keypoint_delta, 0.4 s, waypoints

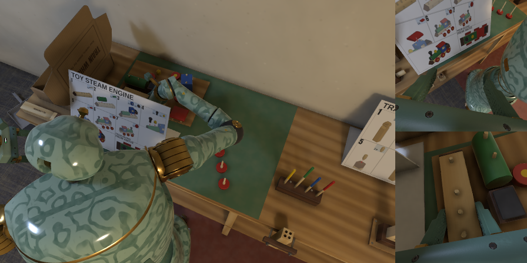R -234 1102 729, -59 77 25, 39 0 92, 50. L -544 913 418, 67 70 24, 34 0 -94, 84. Base. Camera 1131, -1 89 46, 100 1 0

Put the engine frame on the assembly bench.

R501495500503499510496499492 L500500500 B500500500
